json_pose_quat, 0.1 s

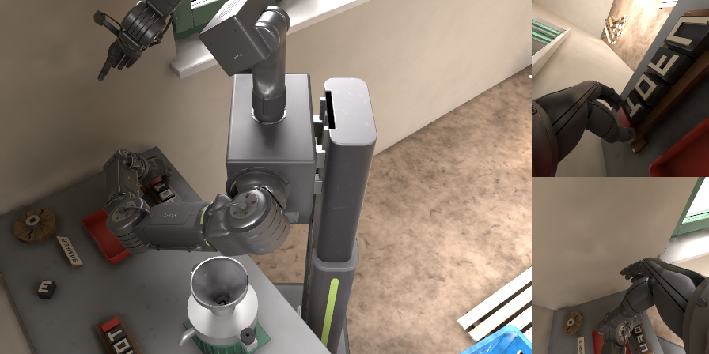R 430 -209 457, 62 23 -75, 3 -96 -26, 81, tips 13 -10 103, 18 89 104, 3 90 105, -11 90 102, -24 88 86. L 387 -237 36, 20 -29 -94, 81 58 0, 37, tips 13 -13 105, 20 -62 105, 6 -62 105, -8 -35 47, -18 -35 43. Base. Camera 48 771 1170, 1 -67 -74, -100 -1 0
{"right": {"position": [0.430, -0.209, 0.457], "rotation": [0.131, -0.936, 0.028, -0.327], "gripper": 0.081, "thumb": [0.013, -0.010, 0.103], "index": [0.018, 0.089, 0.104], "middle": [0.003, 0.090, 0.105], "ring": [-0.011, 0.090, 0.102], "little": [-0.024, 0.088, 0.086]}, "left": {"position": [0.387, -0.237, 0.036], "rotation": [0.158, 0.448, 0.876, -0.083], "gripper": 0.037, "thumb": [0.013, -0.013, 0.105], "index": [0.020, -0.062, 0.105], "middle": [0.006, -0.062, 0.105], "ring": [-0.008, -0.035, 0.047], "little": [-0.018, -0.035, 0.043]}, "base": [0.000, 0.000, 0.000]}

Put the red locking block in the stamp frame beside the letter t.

{"right": {"rotation": [0.131, -0.935, 0.028, -0.327]}, "left": {"position": [0.387, -0.237, 0.041], "rotation": [0.159, 0.448, 0.876, -0.082], "gripper": 0.039, "thumb": [0.013, -0.012, 0.105], "index": [0.020, -0.064, 0.105], "middle": [0.006, -0.064, 0.105], "little": [-0.018, -0.035, 0.042]}}
